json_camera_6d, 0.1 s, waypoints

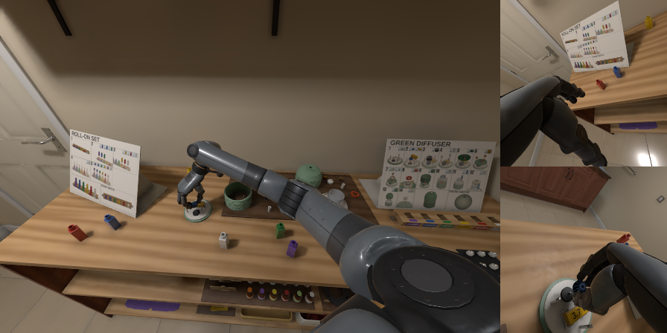R -222 143 678, 0 79 61, -82 36 -45, 19, tips 17 29 123, 25 65 124, 6 65 124, -13 42 57. L -548 207 255, -1 79 61, 43 56 -71, 96, tips 17 13 122, 29 -106 123, 6 -107 125, -18 -107 121. Base. Head -25 38. Camera 611, 0 -79 -62
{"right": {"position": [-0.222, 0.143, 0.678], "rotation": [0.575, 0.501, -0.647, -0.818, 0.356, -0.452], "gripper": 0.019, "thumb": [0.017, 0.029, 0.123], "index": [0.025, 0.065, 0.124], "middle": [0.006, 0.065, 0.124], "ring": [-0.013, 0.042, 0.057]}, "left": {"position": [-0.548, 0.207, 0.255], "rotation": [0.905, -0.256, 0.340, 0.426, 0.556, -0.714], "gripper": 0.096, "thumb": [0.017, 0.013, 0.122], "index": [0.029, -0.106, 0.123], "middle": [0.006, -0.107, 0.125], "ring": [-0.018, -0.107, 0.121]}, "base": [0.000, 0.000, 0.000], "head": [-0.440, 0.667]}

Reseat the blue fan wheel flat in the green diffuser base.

{"right": {"position": [-0.222, 0.167, 0.696], "rotation": [0.573, 0.502, -0.647, -0.819, 0.356, -0.449], "gripper": 0.005, "thumb": [0.018, 0.040, 0.121], "index": [0.024, 0.059, 0.123], "middle": [0.006, 0.060, 0.122], "ring": [-0.013, 0.041, 0.057]}, "left": {"position": [-0.548, 0.207, 0.255], "rotation": [0.905, -0.264, 0.334, 0.426, 0.559, -0.711], "gripper": 0.096, "thumb": [0.017, 0.013, 0.122], "index": [0.029, -0.106, 0.123], "middle": [0.006, -0.107, 0.125], "ring": [-0.018, -0.107, 0.121]}, "base": [0.000, 0.000, 0.000], "head": [-0.438, 0.667]}
